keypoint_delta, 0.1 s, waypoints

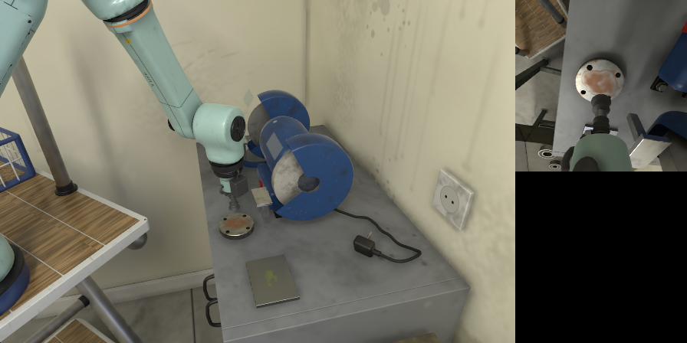R -79 482 644, 4 100 3, 74 -5 67, 40. Camera 542, -3 52 85, 100 6 0

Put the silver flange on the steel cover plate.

R499515499502500501502499501
